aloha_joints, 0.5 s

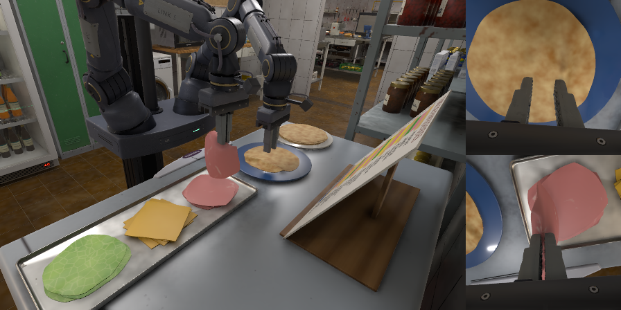R joints -6 36 10 80 -27 72 29, 529 -157 136, 0 0 -100, -9 -100 0, 3. L joints -25 53 -4 72 -17 64 35, 549 23 59, 0 0 -100, 8 -100 0, 23. Torso joints 524. Base. Camera 920 -577 402, -57 67 -48, 75 66 4
[-0.429, 0.920, -0.075, 1.260, -0.297, 1.108, 0.611, 0.21, -0.103, 0.620, 0.174, 1.394, -0.465, 1.262, 0.512, 0.03, 0.524, 0.000, 0.000, 0.000]

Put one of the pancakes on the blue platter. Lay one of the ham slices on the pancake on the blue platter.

[-0.263, 0.737, -0.107, 1.448, -0.315, 1.041, 0.448, 0.21, -0.294, 0.805, 0.176, 1.246, -0.466, 1.283, 0.691, 0.05, 0.525, 0.000, 0.000, 0.000]
